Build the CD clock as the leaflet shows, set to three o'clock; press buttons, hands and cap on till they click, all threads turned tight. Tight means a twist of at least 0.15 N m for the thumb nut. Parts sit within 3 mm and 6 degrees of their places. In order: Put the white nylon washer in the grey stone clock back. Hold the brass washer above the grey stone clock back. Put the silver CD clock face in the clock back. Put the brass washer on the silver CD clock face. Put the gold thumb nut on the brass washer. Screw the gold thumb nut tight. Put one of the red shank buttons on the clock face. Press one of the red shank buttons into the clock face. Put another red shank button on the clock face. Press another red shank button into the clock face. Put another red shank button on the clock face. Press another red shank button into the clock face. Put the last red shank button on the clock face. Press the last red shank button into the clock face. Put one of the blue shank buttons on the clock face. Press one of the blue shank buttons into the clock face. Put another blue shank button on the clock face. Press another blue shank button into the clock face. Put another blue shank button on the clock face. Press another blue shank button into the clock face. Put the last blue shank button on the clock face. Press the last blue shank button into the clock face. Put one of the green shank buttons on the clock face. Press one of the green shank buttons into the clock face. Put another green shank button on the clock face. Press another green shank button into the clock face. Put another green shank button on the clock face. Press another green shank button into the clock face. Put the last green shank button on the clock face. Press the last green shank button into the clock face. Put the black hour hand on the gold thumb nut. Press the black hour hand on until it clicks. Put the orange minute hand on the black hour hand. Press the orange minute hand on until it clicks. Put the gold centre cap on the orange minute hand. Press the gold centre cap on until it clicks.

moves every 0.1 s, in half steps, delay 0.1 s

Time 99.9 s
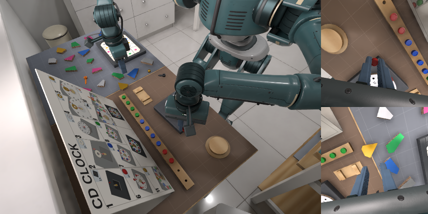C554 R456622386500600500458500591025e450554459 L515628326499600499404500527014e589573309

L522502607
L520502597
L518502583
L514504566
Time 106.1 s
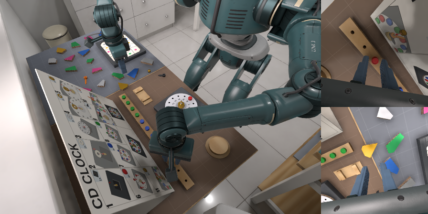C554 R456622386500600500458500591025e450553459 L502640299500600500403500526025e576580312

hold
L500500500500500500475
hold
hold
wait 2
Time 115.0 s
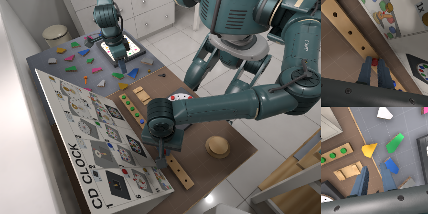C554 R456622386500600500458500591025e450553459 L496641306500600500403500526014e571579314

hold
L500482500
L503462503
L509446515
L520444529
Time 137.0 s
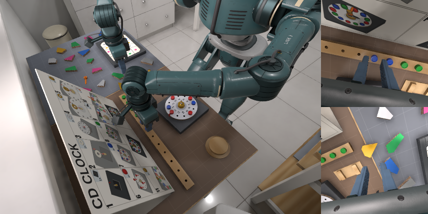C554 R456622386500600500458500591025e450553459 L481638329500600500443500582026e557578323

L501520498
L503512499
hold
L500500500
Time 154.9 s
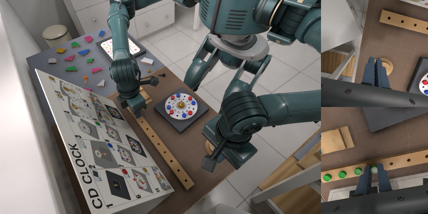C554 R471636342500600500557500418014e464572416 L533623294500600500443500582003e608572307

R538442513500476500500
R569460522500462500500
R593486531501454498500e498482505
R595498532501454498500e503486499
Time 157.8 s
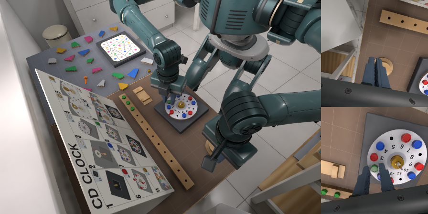C554 R501633352500600500591500458020e464568416 L533623294500600500443500582003e608572307

hold
hold
R500500500500500500486
hold
hold
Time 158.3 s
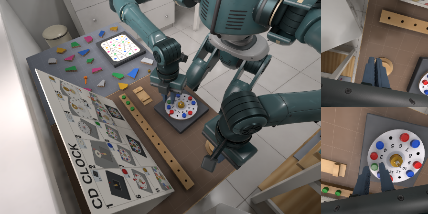C554 R501632352500600500591500458013e464568416 L533623294500600500443500582003e608572307

hold
R500502500
R500510500
R500520500
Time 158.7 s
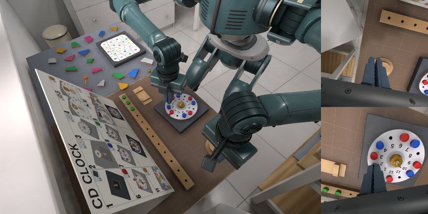C554 R501632352500600500591500458002e464568416 L533623294500600500443500582003e608572307

R500526500
R500536500
R500536500
hold
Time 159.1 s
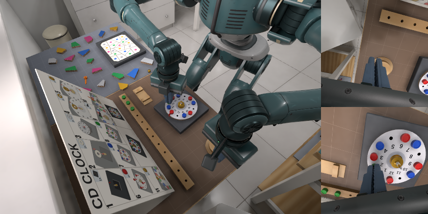C554 R501633352500600499591500458002e464569416 L533622294499600499443500582003e608572307

hold
hold
R498512499
R492490499502502501523
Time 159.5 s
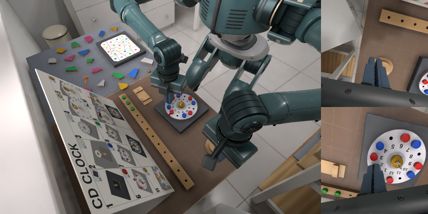C554 R501633352500600500591500458002e464569416 L533623294499600500443500582003e608572307

R462480496500514500500 L499500497
R426478495498526499500
R400490494500538500500
R390498492500544500500
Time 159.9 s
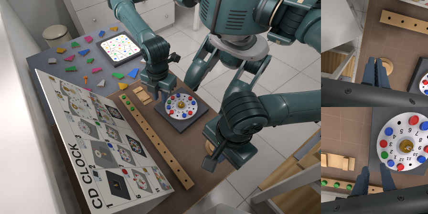C554 R487629351500600500582500442025e461568420 L533622294500600500443500582003e608572307

R396504492499544502500
R407508493499540502500
R432520496500532500500
R455528497500524500500
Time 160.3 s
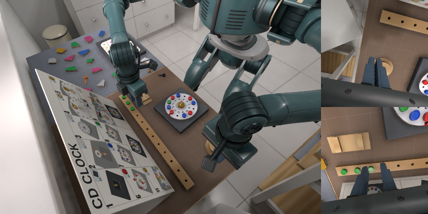C554 R468631349500600500562500421025e458570423 L533623294500600500443500582003e608572307

R478522499
R495508498499504502500
hold
hold
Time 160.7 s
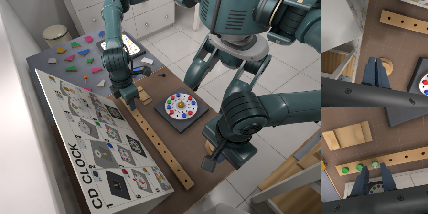C554 R465634349500600500557500418025e458571423 L533623294500600500443500582003e608572307

R502510501500498500500
R503520499
R503524499
R503520499e502504495
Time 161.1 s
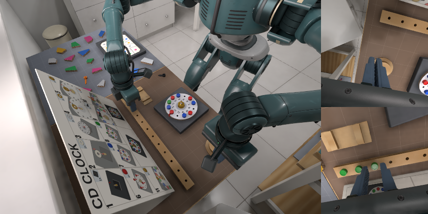C554 R466637349500600500557500418025e459573423 L533623294500600500443500582003e608572307

R502512501e501500498
Re500498500
hold
hold
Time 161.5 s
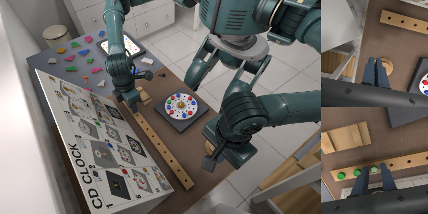C554 R466639349500600500557500418025e459573423 L533623294500600500443500582003e608572307

hold
R500500500500500500475
hold
hold
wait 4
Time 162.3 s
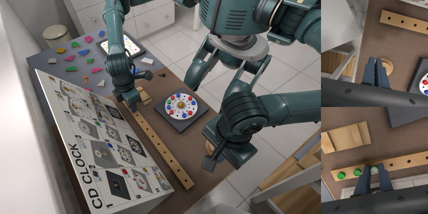C554 R466639349500600500557500418014e459573423 L533623294500600500443500582003e608572307

hold
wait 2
R500480500
R503458499
R514436498500494500500
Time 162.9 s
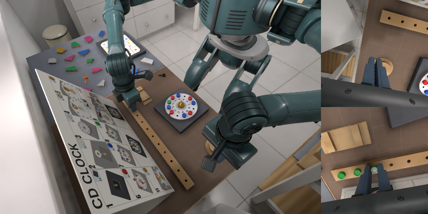C554 R466636349500600500557500418014e459571423 L533623294500600500443500582003e608572307

R535428496500486500500
R573444494502478501500
R605470490502472501500
R621490489500470500500
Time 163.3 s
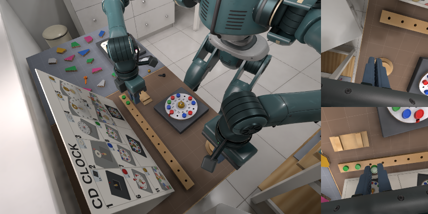C554 R477624348499600500567500426014e462565420 L533623294500600500443500582003e608572307

R625498491501470498500
R625500491501470498500
R620502491498470499500
R607504491498474499500
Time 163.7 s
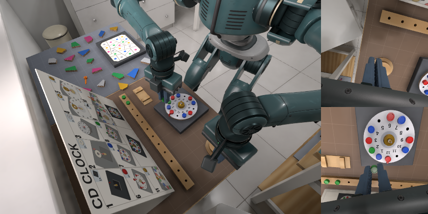C554 R504623346499600500582501443014e470564410 L533623294500600500443500582003e608572307

R591506493501478498500e543496462
R570518495501482498500
R546528496498486499500
R522522499
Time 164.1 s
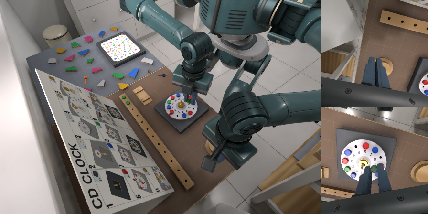C554 R522626344500600500590500456014e478565404 L533623294500600500443500582003e608572307

R507508499
hold
hold
R498508499
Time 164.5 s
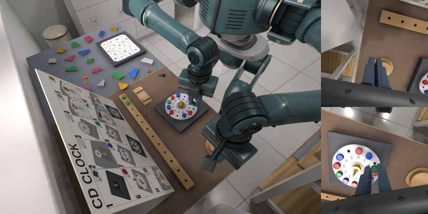C554 R524628344500600500591500458014e478565403 L533623294500600500443500582003e608572307

R498518499
R500520500
R500518500
R500518500
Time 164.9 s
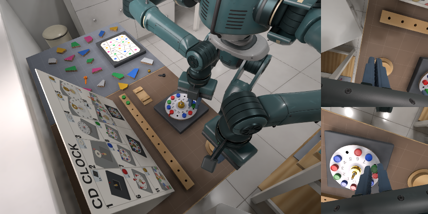C554 R523632344500600500591500458014e478567403 L533623294500600500443500582003e608572307

R500518500
hold
R500504500502500501500
hold
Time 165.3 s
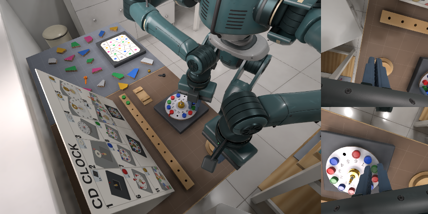C554 R523634344500600500591500458014e478569403 L533623294500600500443500582003e608572307

hold
R500500500500500500510
R500500500500500500507
hold
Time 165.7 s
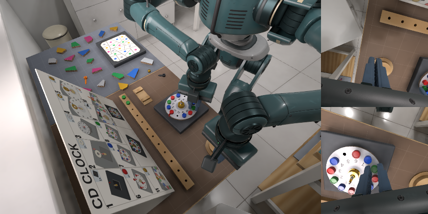C554 R523634344500600500591500458021e479569403 L533623294500600500443500582003e608572307

hold
hold
R498492499
R498486499
hold
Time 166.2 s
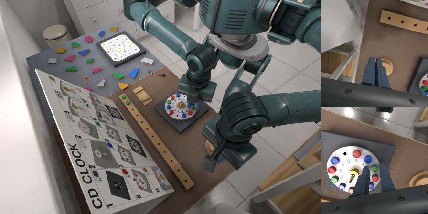C554 R523632344500600500591500458021e478568403 L533623294500600500443500582003e608572307

R500496500
R500500500500500500486
hold
hold
